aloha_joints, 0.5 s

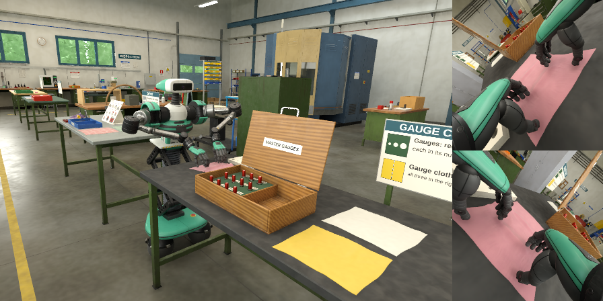R joints 96 51 -106 120 -148 49 -109, 512 -70 23, 18 8 -98, 90 40 20, 59, tips 14 10 124, 21 84 126, 4 84 125, -12 85 122, -28 87 110. L joints 111 46 -123 125 28 -50 88, 491 71 23, 19 -6 -98, -92 34 -20, 58, tips 16 -11 125, 21 -84 125, 4 -84 125, -12 -85 122, -28 -86 109. Torso joints 224. Base. Camera 1952 -1082 573, -74 62 -25, 64 77 3
[1.940, 0.810, -2.149, 2.180, 0.493, -0.879, 1.541, 0.60, 0.016, -0.011, 0.125, 0.021, -0.084, 0.125, 0.004, -0.084, 0.125, -0.012, -0.085, 0.122, -0.028, -0.086, 0.109, 1.668, 0.886, -1.849, 2.096, -2.584, 0.849, -1.906, 0.61, 0.014, 0.010, 0.124, 0.021, 0.084, 0.126, 0.004, 0.084, 0.125, -0.012, 0.085, 0.122, -0.028, 0.087, 0.110, 0.224, 0.000, 0.000, 0.000]

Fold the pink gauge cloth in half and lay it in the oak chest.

[1.927, 0.864, -2.164, 2.252, 0.442, -0.908, 1.555, 0.72, 0.015, 0.000, 0.124, 0.021, -0.085, 0.125, 0.004, -0.084, 0.125, -0.012, -0.085, 0.122, -0.028, -0.086, 0.109, 1.659, 0.917, -1.871, 2.178, -2.643, 0.886, -1.854, 0.69, 0.015, 0.003, 0.124, 0.021, 0.084, 0.126, 0.004, 0.085, 0.125, -0.012, 0.085, 0.122, -0.028, 0.087, 0.110, 0.226, 0.000, 0.000, 0.000]
